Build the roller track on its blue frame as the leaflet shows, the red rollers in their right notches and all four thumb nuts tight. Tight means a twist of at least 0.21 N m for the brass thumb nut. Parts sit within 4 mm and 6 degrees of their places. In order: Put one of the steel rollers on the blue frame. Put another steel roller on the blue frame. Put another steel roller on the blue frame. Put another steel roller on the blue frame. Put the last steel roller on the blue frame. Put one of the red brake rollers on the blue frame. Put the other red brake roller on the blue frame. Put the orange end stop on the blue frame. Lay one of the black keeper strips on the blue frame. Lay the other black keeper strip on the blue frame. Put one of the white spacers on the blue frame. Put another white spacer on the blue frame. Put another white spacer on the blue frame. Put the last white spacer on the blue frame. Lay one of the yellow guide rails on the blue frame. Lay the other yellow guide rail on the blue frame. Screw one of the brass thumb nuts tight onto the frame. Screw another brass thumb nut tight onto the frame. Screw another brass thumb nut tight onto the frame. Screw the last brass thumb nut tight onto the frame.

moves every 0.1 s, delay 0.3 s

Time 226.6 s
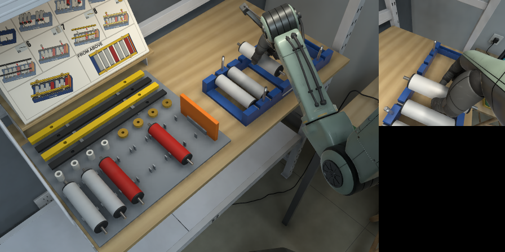C553 R554681448470594518574511566017t521532648i520582650m508554576r486552568e581652339

hold
hold
R500506500499500501500
R500513500
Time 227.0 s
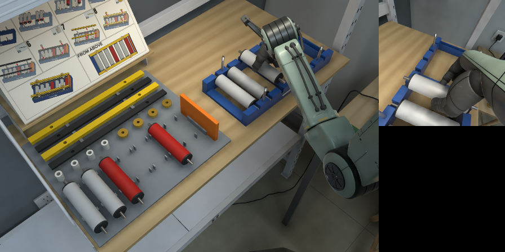C553 R555688450469593518574511566017t521532648i520582650m508554576r486552568e582652337

R500516500499500501500
R500516499
R500514499
R500510500
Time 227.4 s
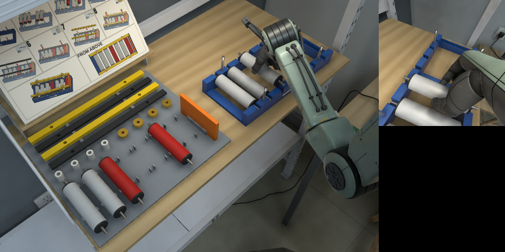C553 R555691450468593517574513566017t521532648i520582650m508554576r486552568e582652337

R500505500
hold
hold
R500501500t500509498i501491498
